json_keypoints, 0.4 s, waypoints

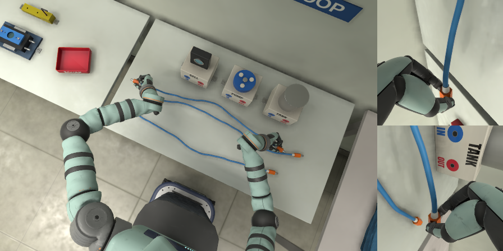R 547 -241 78, -22 -73 -64, 98 -17 -14, 2, tips 13 30 104, 13 53 106, 5 37 54. L 562 408 81, -9 77 -63, -99 -1 13, 3, tips 13 -30 104, 13 -53 106, 5 -37 54. Base. Camera 287 47 1214, 17 7 -98, 41 -91 0
{"right": {"points": [573.6, -153.1, 155.1, 536.3, -239.4, 79.6, 558.1, -243.2, 76.6], "thumb": [13.3, 30.2, 104.0], "index": [12.8, 53.2, 105.6], "middle": [5.5, 36.9, 54.3]}, "left": {"points": [572.9, 314.7, 156.4, 550.5, 407.4, 82.7, 572.9, 407.7, 79.7], "thumb": [13.5, -29.7, 104.2], "index": [13.3, -53.0, 105.5], "middle": [5.5, -36.8, 53.8]}, "base": [0.0, 0.0, 0.000]}

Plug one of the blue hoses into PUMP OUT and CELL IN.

{"right": {"points": [519.8, -132.3, 173.1, 511.6, -226.3, 98.3, 531.2, -223.7, 95.6], "thumb": [15.2, 48.1, 97.0], "index": [16.3, 34.4, 98.6], "middle": [5.5, 37.9, 52.3]}, "left": {"points": [513.5, 297.5, 177.2, 518.3, 392.7, 103.7, 537.4, 387.5, 100.9], "thumb": [15.5, -48.7, 96.2], "index": [16.0, -33.8, 98.4], "middle": [5.5, -37.8, 52.4]}, "base": [0.1, 0.1, 0.000]}
